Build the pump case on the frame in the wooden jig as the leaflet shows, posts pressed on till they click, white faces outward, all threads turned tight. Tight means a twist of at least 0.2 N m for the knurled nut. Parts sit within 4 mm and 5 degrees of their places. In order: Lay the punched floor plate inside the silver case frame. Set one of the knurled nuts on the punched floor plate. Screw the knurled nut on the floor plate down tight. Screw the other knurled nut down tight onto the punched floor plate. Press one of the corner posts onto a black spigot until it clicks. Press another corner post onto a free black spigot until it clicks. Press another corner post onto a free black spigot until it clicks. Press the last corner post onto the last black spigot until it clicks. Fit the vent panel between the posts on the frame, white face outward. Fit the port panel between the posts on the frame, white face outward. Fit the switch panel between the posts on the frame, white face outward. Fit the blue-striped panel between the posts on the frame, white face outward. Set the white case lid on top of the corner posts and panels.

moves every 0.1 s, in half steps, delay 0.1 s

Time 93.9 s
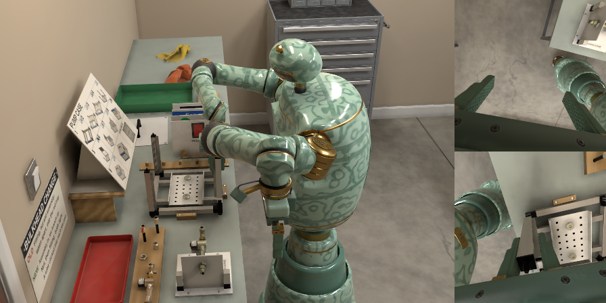C531 R482749628500600500400500496027e470690700 L521703485501600500494500600110e488671546

R500520500501500497500
R499528498
R499530498
R500530500
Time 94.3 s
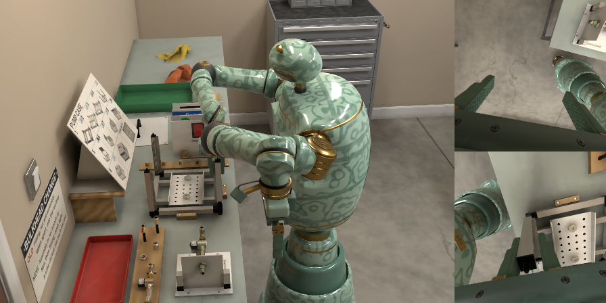C531 R482754628501600500400501496027e470693699 L521703485501600500494500600110e488671546

R501532502
R500532500
R500532500
R501526502
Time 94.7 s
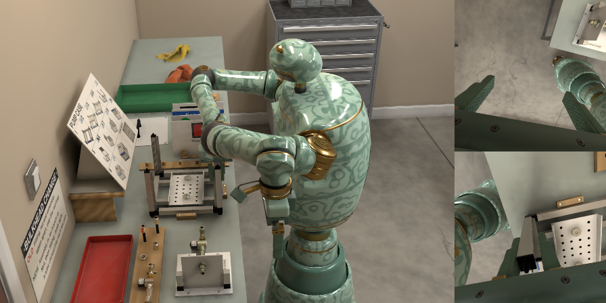C531 R482761628501600500400501496027e469697699 L521703485501600500494500600110e488671546

hold
R499518498
hold
hold
